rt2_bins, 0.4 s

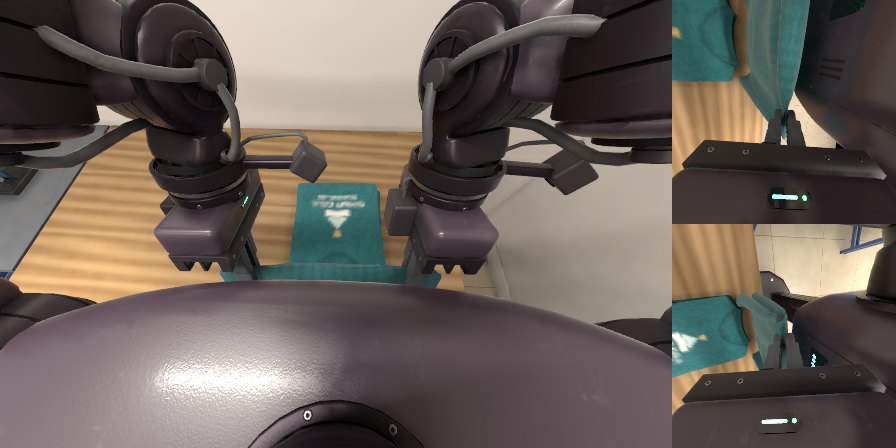R 187 -89 390, -38 -1 -93, -93 -2 38, 6. L 182 115 389, -37 -1 -93, -93 -2 37, 7. Base. Camera 116 3 665, 44 2 -90, 4 -100 0

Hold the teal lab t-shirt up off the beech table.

0 128 126 128 128 128 128 242 127 126 128 128 128 128 243 128 128 128
